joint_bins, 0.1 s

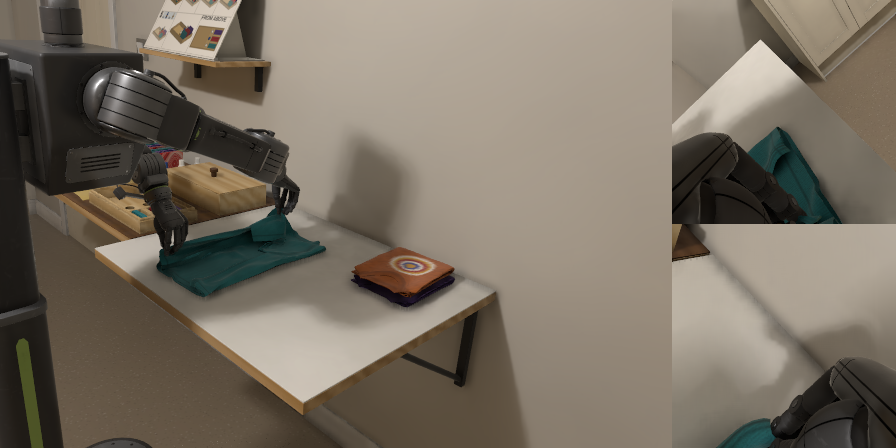R joints 66 -1 -83 52 39 -61 59, 623 64 864, -8 0 -100, 99 8 -8, 0, tips 13 35 105, 18 44 106, 4 42 106, -11 38 102, -24 40 92. L joints 61 51 -109 131 45 -37 3, 268 60 837, 0 0 -100, -3 100 0, 0, tips 12 -32 105, 18 -43 106, 3 -40 106, -10 -38 103, -23 -40 92. Torso joints 768. Base. Camera -352 -1037 1385, 69 63 -35, 69 -72 7

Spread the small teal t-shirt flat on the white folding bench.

126 131 128 129 127 130 127 0 128 128 128 128 128 128 128 128 128 128 128 128 128 128 128 126 124 129 125 126 127 130 0 128 128 128 128 128 128 128 128 128 128 128 128 128 128 128 128 128 128 128
